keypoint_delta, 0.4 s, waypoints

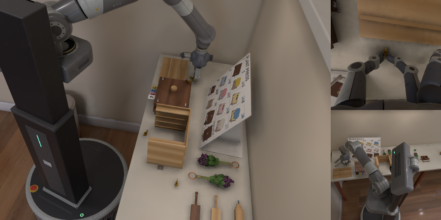R 252 981 1234, 1 100 7, 6 -7 100, 5, tips 0 -17 176, 30 123 159, 0 12 178, -30 125 157. Base. Camera 1006, 6 71 70, 100 -9 0

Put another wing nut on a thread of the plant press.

R499497500501500506500500495t500509497i500500499m500485495r500497502 B500500500
